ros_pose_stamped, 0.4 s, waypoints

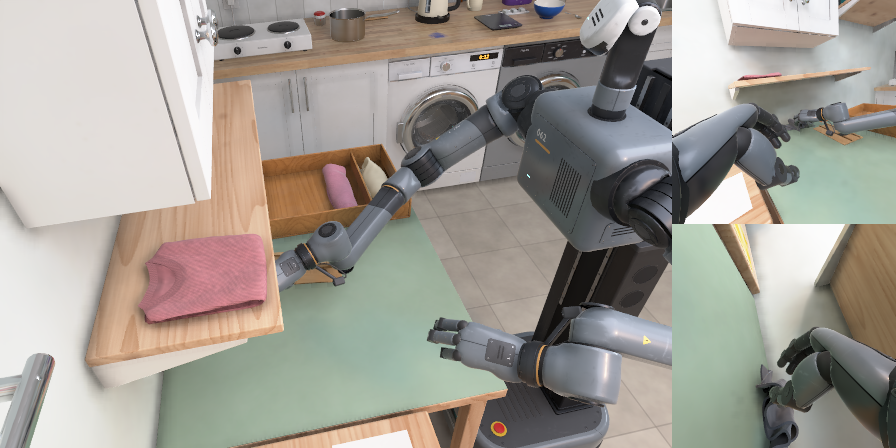R 794 -19 883, 71 -19 -67, 59 68 44, 31, tips 17 23 123, 26 71 124, 6 70 124, -13 40 67. L 451 279 1021, 18 -64 -74, -88 24 -42, 38, tips 17 -19 124, 26 -74 125, 6 -74 124, -13 -40 67. Base. Camera 714 732 1699, -12 -76 -64, -98 19 -5
right_pose: {position: {x: 0.7935, y: -0.0185, z: 0.8830}, orientation: {x: 0.394, y: 0.826, z: 0.075, w: 0.396}}
right_gripper: {position: 0.0305}
right_thumb: {thumb_x: 0.0168, thumb_y: 0.0232, thumb_z: 0.1234}
right_index: {index_x: 0.0257, index_y: 0.0707, index_z: 0.1244}
right_middle: {middle_x: 0.0056, middle_y: 0.0698, middle_z: 0.1243}
right_ring: {ring_x: -0.0131, ring_y: 0.0402, ring_z: 0.0666}
left_pose: {position: {x: 0.4507, y: 0.2793, z: 1.0211}, orientation: {x: 0.514, y: -0.779, z: 0.342, w: 0.108}}
left_gripper: {position: 0.0383}
left_thumb: {thumb_x: 0.0167, thumb_y: -0.0191, thumb_z: 0.1237}
left_index: {index_x: 0.0260, index_y: -0.0738, index_z: 0.1246}
left_middle: {middle_x: 0.0056, middle_y: -0.0739, middle_z: 0.1245}
left_ring: {ring_x: -0.0131, ring_y: -0.0401, ring_z: 0.0672}
base: {forward: 0.0000, left: 0.0000, turn_left: 0.000}

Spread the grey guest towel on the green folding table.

right_pose: {position: {x: 0.8332, y: -0.0257, z: 0.8684}, orientation: {x: 0.398, y: 0.824, z: 0.077, w: 0.397}}
right_thumb: {thumb_x: 0.0169, thumb_y: 0.0236, thumb_z: 0.1235}
right_index: {index_x: 0.0257, index_y: 0.0711, index_z: 0.1248}
right_middle: {middle_x: 0.0056, middle_y: 0.0700, middle_z: 0.1243}
right_ring: {ring_x: -0.0131, ring_y: 0.0402, ring_z: 0.0670}
left_pose: {position: {x: 0.4507, y: 0.2794, z: 1.0208}, orientation: {x: 0.514, y: -0.779, z: 0.342, w: 0.109}}
left_gripper: {position: 0.0388}
left_thumb: {thumb_x: 0.0168, thumb_y: -0.0185, thumb_z: 0.1237}
left_index: {index_x: 0.0261, index_y: -0.0737, index_z: 0.1246}
left_middle: {middle_x: 0.0056, middle_y: -0.0738, middle_z: 0.1245}
left_ring: {ring_x: -0.0131, ring_y: -0.0406, ring_z: 0.0669}
base: {forward: 0.0000, left: 0.0000, turn_left: -0.001}
